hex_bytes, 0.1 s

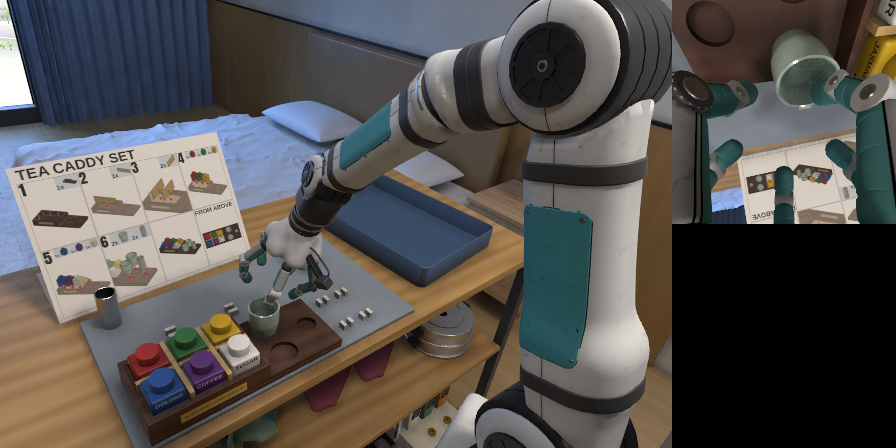R -75 529 681, -36 92 17, -87 -39 29, 75, tips 0 -46 147, 43 -14 147, 27 37 147, -27 37 147, -43 -14 146. Camera 651, 4 51 86, 100 -8 0

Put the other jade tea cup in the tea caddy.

6D78148217F87DE7FB85E800800800800800800800800800800800800800800800
